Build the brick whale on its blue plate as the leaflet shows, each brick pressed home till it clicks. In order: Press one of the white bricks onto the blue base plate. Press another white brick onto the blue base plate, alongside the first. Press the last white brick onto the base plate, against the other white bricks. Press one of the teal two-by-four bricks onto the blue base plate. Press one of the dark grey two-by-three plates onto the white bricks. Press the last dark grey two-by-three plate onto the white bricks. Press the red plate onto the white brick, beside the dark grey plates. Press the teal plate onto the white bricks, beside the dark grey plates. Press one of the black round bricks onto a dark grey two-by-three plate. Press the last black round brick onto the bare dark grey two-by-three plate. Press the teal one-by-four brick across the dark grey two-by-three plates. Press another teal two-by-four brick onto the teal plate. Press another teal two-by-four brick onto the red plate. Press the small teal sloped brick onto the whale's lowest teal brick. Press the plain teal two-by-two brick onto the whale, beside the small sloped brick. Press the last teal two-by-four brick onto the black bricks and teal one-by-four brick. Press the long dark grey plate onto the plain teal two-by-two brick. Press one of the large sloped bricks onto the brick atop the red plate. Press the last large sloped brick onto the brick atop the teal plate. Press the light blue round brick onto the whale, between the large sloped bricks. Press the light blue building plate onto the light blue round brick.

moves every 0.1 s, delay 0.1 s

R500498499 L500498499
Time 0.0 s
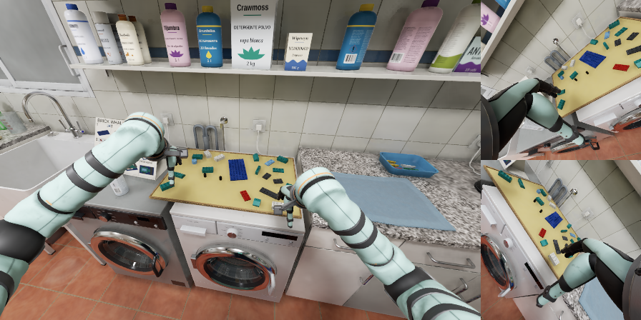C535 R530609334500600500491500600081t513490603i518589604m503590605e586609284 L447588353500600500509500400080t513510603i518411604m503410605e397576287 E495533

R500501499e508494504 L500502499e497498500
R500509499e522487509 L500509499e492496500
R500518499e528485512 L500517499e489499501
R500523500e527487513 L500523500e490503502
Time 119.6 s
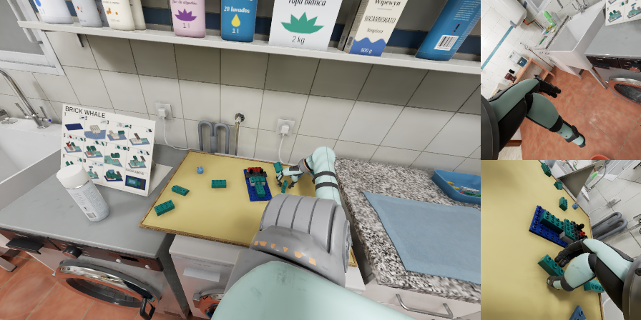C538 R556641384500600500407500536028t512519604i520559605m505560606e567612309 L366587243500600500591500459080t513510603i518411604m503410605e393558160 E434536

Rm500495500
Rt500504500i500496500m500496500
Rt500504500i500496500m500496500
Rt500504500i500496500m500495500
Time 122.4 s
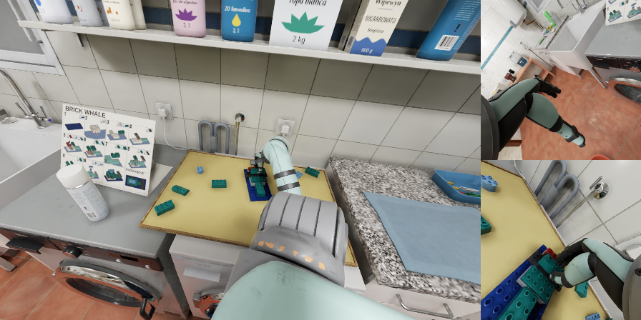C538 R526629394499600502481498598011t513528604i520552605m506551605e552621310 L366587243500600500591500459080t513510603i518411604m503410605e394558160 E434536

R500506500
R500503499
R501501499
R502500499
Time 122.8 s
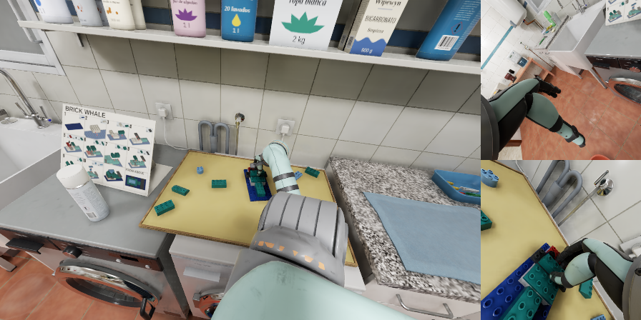C538 R526632394499600502481498598011t513527604i520551605m506550605e551622309 L366587243500600500591500459080t513510603i518411604m503410605e394558160 E434536

hold
R502500500
hold
hold
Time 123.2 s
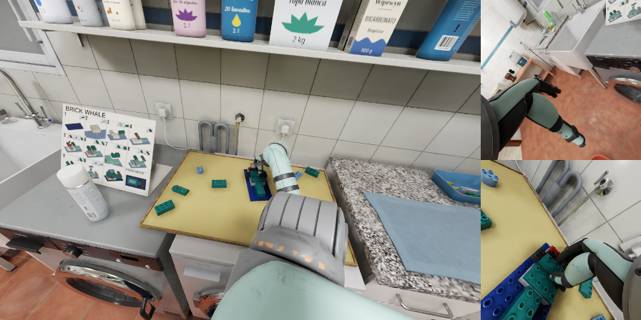C538 R526632394499600502481498598011t513527604i520551605m506550605e552622309 L366587243500600500591500459080t513510603i518411604m503410605e394558160 E434536

R501500500
hold
R500500500
hold
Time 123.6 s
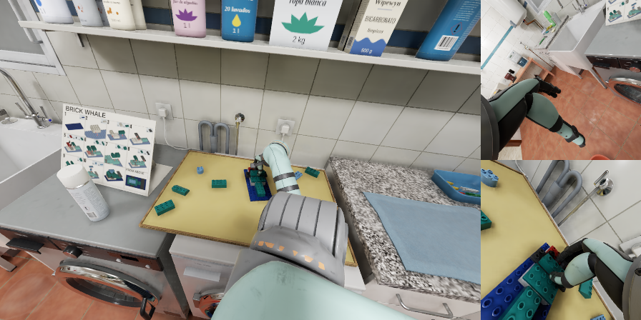C538 R526632395499600502481498598011t513527604i520551605m506550605e552622309 L366587243500600500591500459080t513510603i518411604m503410605e394558160 E434536

R501500500
hold
hold
R500500500
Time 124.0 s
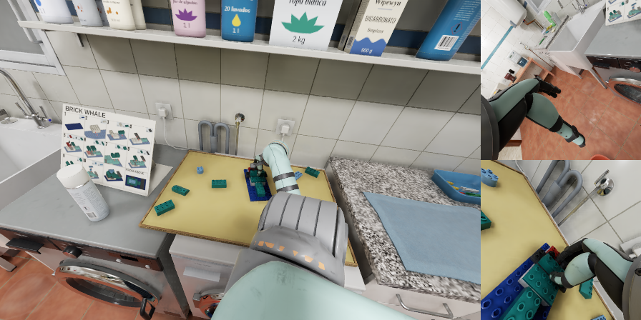C538 R526632395499600502481498598011t513527604i520551605m506550605e552622309 L366587243500600500591500459080t513510603i518411604m503410605e394558160 E434536

R500500500500499500500t500512497i500495499
hold
hold
hold
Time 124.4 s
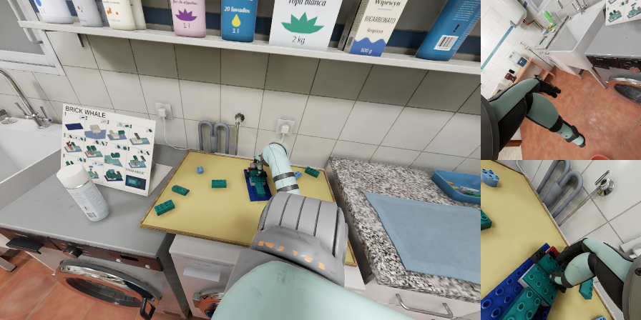C538 R526633395499600502480498598011t513527604i520551605m506550605e551621309 L366587243500600500591500459080t513510603i518411604m503410605e394558160 E434536

hold
R500503500t501520492i498492497m499491496
R500505500t502526488i498489496m499487494
R500506500t502527488
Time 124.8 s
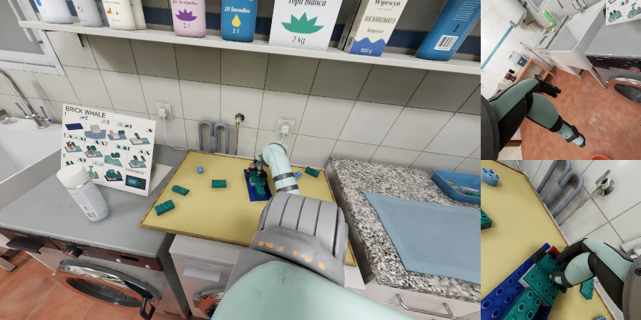C538 R526633395499600502480498598010t513527604i520551605m506550605e551622309 L366587243500600500591500459080t513510603i518411604m503410605e394558160 E434536

R500507500t502527488i498488496m498487494
R500507500
hold
Rt504527488i498487495
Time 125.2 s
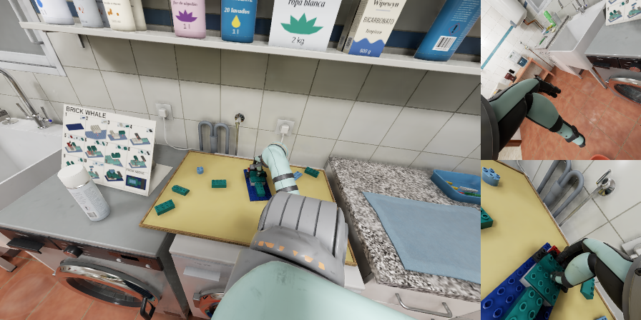C538 R525634396499600502480498598009t512528604i520551605m504550605e551622310 L366587243500600500591500459080t513510603i518411604m503410605e394558161 E434536

hold
Rt503521492i498490497m501490496
R501503501t501507498i499497499m501496499
R501499501t500499500i500501500m500501500
R501499501t500499500i500501500m499501500
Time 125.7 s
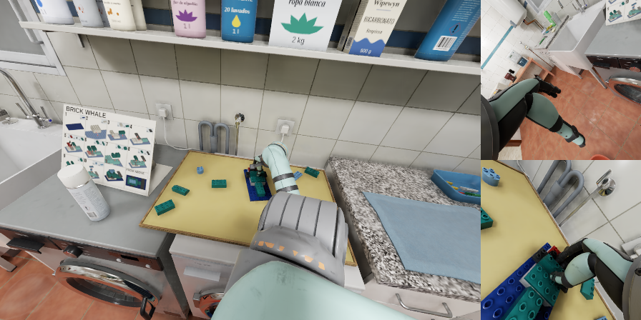C538 R525633395499600502480498598011t512527604i520551605m504550605e551622310 L366587243500600500591500459080t513510603i518411604m503410605e394558161 E434536

Rt500499500i500502500m499502500
Rt500499500i500503500m499503500
Rt500495500i500506500m500506500
Rt500488499i500511500m501512500
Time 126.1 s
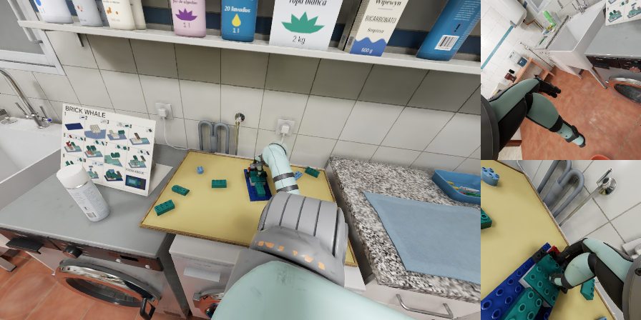C538 R525634395499600501480498598016t512524604i520554605m503553605e552622309 L366587243500600500591500459080t513510603i518411604m503410605e394558160 E434536

R501496499t500481499i500516500m501516500
R499486498500499500500t501475498i500518500m501518500
R495476496500496500500t501481500i500519500m501519500
R479478487500486500500t500484500i500518500m501519500e500496508
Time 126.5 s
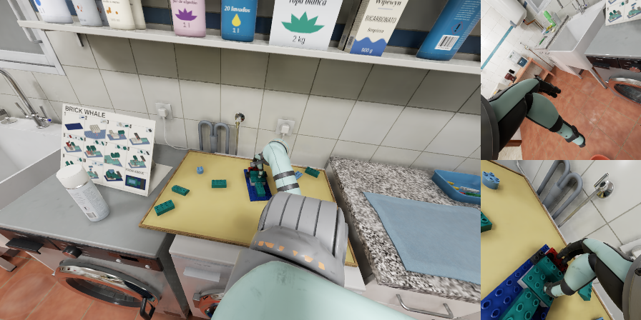C538 R525630394499600501479498598056t513503604i520572605m504571605e552621310 L366587243500600500591500459080t513510603i518411604m503410605e394558160 E434536

R461485479500474500500t500491500m501514500e498498504
R452493475500469500500e497499504
R451498474500467500500i500502500e495500505
R451500473499467500500e493500507
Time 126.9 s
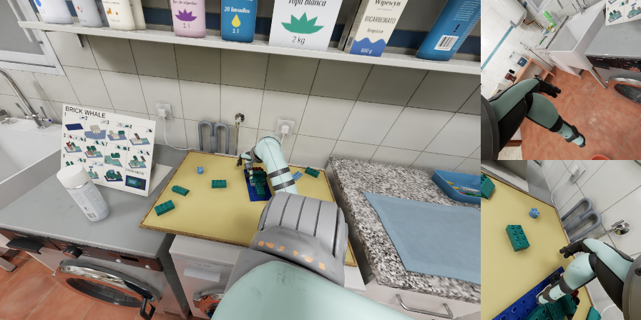C538 R508625386500600501444499583081t513491604i520587605m505587605e552620312 L366587243500600500591500459080t513510603i518411604m503410605e394558160 E434536

R450500473499467500500m500501500e490499510
R450502474499467501500e486499512
R450503474499467501500e483499513
R451503473500467501500e479499515
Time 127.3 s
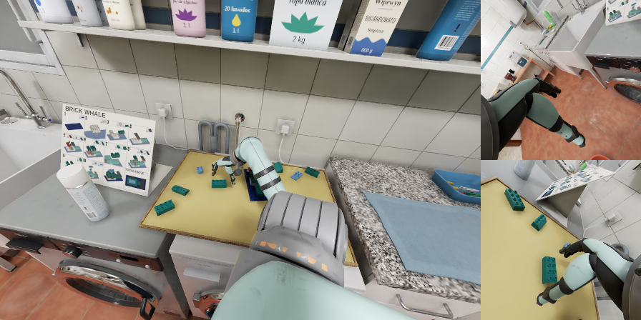C538 R487626375500600500412500547081t513491603i520586605m505588605e547620316 L366587243500600500591500459080t513510603i518411604m503410605e394558160 E434536

R451504473500467500500e475499515
R450505473499467500500e471498516
R450505473499467501500e467496516
R450507474500467501500e462497514
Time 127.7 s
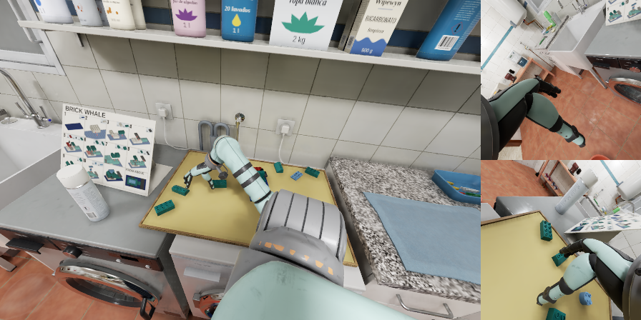C538 R465629364500600500400500499081t513491603i520586605m505588605e537619323 L366587243500600500591500459080t513510603i518411604m503410605e394558160 E434536

R451507474500468500500e458496512
R454507475500470500500e457495510
R460507478500473501500e460494507
R470506483500480501500e468496503
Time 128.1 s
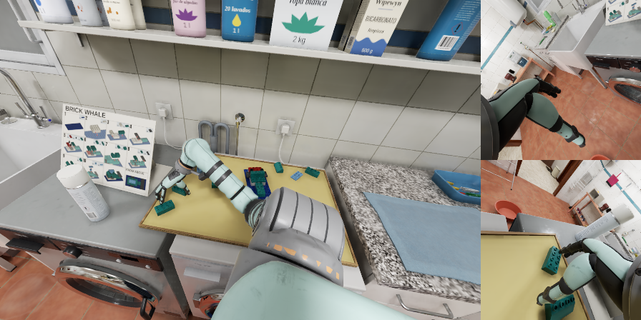C538 R444633353501600500411501454081t513491603i520586605m505588605e521617328 L366587243500600500591500459080t513510603i518411604m503410605e394558160 E434536

R481505488500487501500
R491502494500493500500
R498499498500498500500
hold
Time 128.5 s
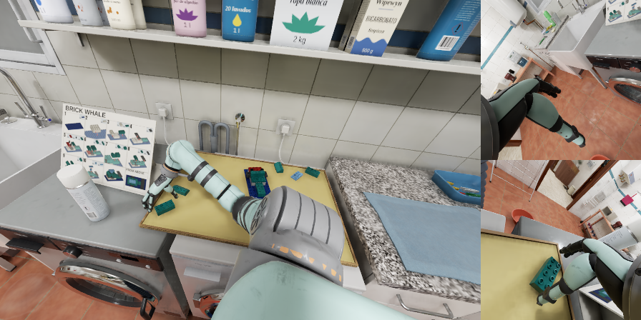C538 R437635349501600500421501439081t513491603i520586605m505588605e511615329 L367587243500600500591500459080t513510603i518411604m503410605e394558160 E434536

hold
R503507500500501501500t500507501i500498500m500497500
R504514500t500509501i500496500m500495500
R503512499500501500500i500497500m500495500
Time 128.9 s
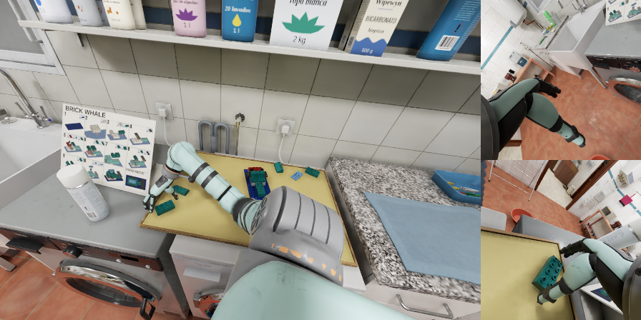C538 R438638350500600500420500439078t513494604i520584606m505587605e511616328 L366587243500600500591500459080t513510603i518411604m503410605e394558160 E434536

R501508499t500506500i500500499m500495500
R501503499t500505500i500502498m500495500
Rt500505500i500507498m500495500
Rt500506500m500495500
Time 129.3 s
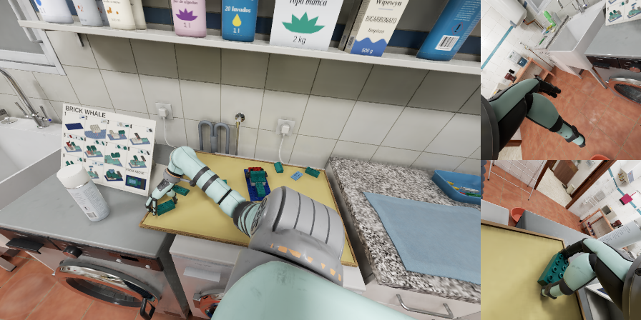C538 R438641349500600500420500440065t513502604i519580607m505580605e512618326 L366587243500600500591500459080t513510603i518411604m503410605e394558160 E434536

Rt500501500m500495500
Rt500501500m500499500
R501497499t500506500i501500500m500497500
R506489501500501500500t500513500i500497501m500495500
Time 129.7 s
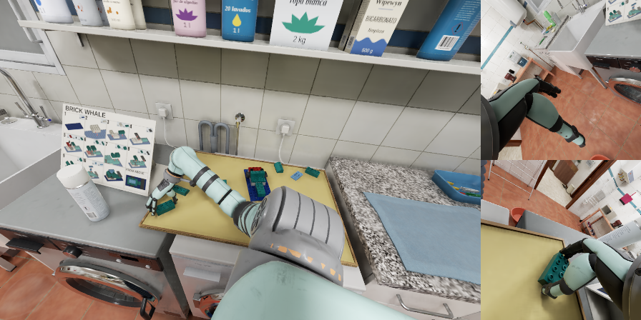C538 R438641349500600500420500440065t513504604i520584606m505578605e512618326 L366587243500600500591500459080t513510603i518411604m503410605e394558160 E434536

R515480505500503500500t500515500i500496501m500493500
R531478513500505501500e524495508
R546480519500507501500i500497500m500490499e536494507
R554483522500509500500e542493506
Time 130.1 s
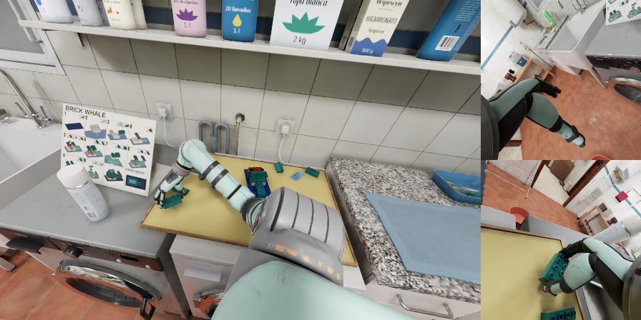C538 R448634354499600500417499445060t513507605i520582607m505579605e519616329 L367587243500600500591500459080t513510603i518411604m503410605e394558160 E434536

R555486523500509499500e542491503
R555488523500509499500e540490501
R555489522499509500500e538490498
R555489522500509500500e536489497
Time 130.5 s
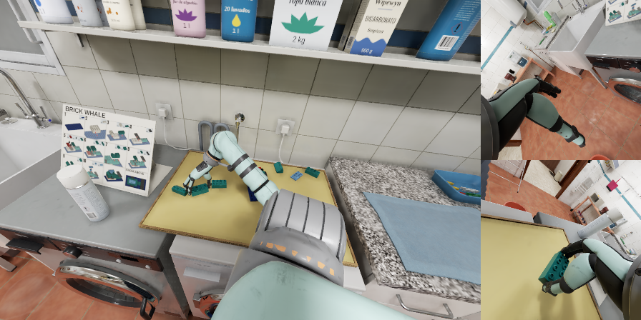C538 R471629364499600500410500457060t514507605i520580606m505578605e537613330 L366587243500600500591500459080t513510603i518411604m503410605e394558160 E434536

R555489523500509499500e534488497
R556490523500509499500e530488496
R556492523500510499500e527488495
R556495523500510499500e524489494
